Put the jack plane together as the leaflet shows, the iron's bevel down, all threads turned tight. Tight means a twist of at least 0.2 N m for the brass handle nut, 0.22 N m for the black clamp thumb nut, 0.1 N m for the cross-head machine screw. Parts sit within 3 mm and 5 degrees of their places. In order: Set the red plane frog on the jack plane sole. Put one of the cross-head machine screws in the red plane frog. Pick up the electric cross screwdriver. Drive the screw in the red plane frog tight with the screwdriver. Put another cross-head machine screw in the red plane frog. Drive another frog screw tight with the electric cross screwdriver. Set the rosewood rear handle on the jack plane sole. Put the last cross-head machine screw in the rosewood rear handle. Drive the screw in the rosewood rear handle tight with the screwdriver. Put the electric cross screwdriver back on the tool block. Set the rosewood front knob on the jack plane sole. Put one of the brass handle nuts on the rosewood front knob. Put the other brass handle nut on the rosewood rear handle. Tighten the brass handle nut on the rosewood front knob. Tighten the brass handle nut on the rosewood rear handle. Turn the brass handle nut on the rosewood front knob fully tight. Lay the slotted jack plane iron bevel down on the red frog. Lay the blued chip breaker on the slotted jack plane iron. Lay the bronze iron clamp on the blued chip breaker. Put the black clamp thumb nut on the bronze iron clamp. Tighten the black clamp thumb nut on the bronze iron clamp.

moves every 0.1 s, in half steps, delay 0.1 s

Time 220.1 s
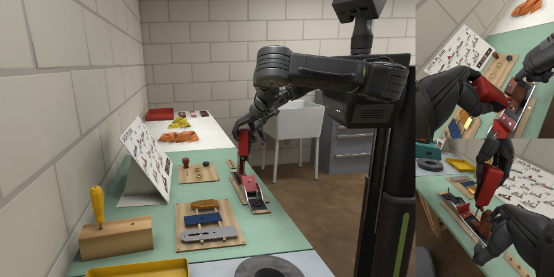C516 R552594540516594469411500455036t512506594i513573595m505537562r492534556l482533550e617543618 L535579520501600506595501469035t505485603i521438605m505437606r490438603l476442592e545508440

L504454498500494500500
L502432497t513457482i496523492m499515495r500508497
L500412490500500500500e514440483
L494404481500498500500e521420476
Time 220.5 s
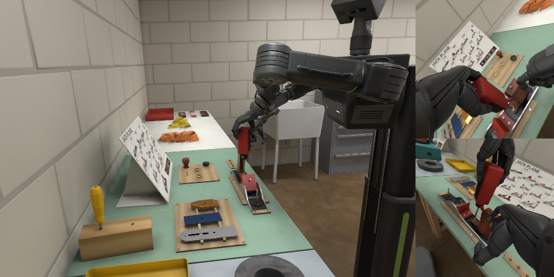C516 R552594540516594470411500455036t512506594i513573595m505537562r492534556l482533550e617543618 L534574520500600507597502474035t504485603i518439605m505437606r489437603l476442592e546503439

L476432454498494499500m499514495r501506499e521436459
L452454428498488499500t507456481i500524492r501504499e519458433
L434476401500484500500e517484412
L424486385500482500500t504456481e518498403
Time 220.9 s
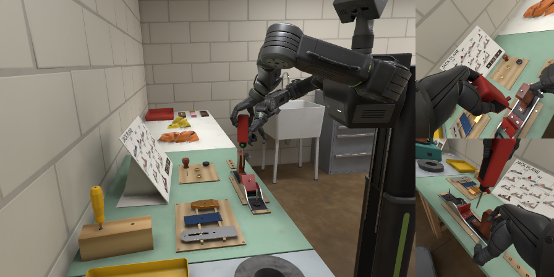C516 R552594540516594469411500455036t512506594i513573595m505537562r492534556l482533550e617543618 L530563513500600506597501478036t509486604i517438605m504438605r489439602l476442592e549495431

L423494376500482500500e522506398
L423494376499480502500e524508405
L421496378499480502500
L421496378499480502500t507457482
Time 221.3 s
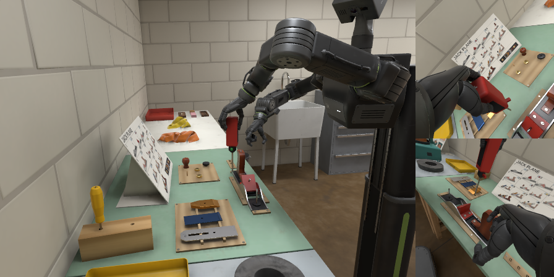C516 R552594540516594469411500455036t512506594i513573595m505537562r492534556l482533550e617543618 L517562494500600506599501488035t505485604i517438605m504437605r489438602l476442592e552496415

L420498377498480499500
L420498377498480499500
L420496377500480500500
L420496377499478502500
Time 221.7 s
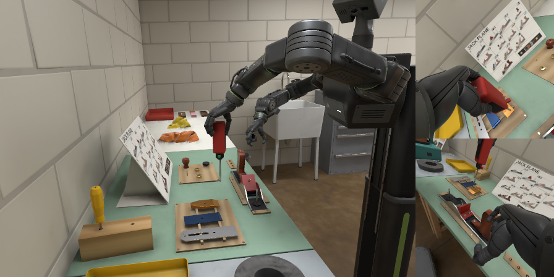C516 R552594540516594469411500455036t512506594i513573595m505537562r492534556l482533550e617543618 L504562475500600506600500498035t503485603i517439605m504437605r489437602l476442592e557499402

L420496377499478502500t508458482r501506499
L420496377499480502500e519516465
L421496378499480502500e517512473
L421496378499480502500e512512479
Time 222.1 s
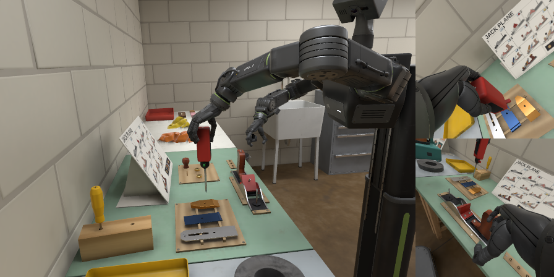C516 R552594540516594470411500455036t512506594i513573595m505537562r492534556l482533550e617543618 L491562456499600506600500510034t501485603i517439605m504436605r489436602l476442592e561502395

L421494378499480502500e507514486
L423494379499480502500e499516494
L426494388499482502500e493516503
L436494403499482502500e490514508
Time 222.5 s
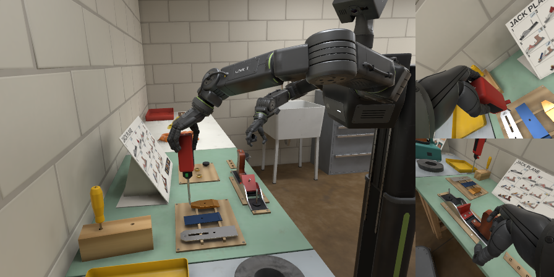C516 R552594540516594470411500455036t512506594i513573595m505537562r492534556l482533550e617543618 L478562436498600505598500520034t500485602i517439605m504436605r489436602l476442592e562505393

L452496425499486502500e488512511
L467496448499490502500e490508510
hold
L495494489t513458483r500507499
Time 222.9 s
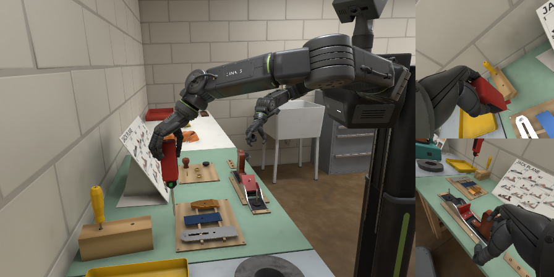C516 R552594540516594470411500455036t512506594i513573595m505537562r492534556l482533550e617543618 L470562424498600505596500528034t499484602i517439605m504436605r489436602l476442592e561506394

hold
hold
L502496501
hold
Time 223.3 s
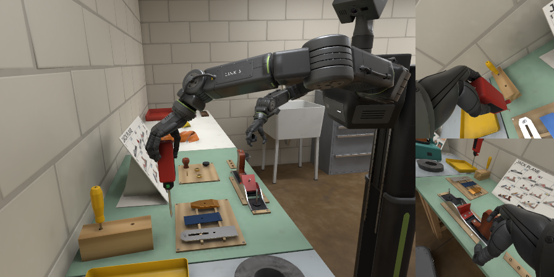C516 R552594540516594470411500455036t512506594i513573595m505537562r492534556l482533550e617543618 L469562423498600505596501528034t500485603i517439605m504436605r488436602l476442592e561506394

hold
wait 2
R503498502 L505496503
hold
hold
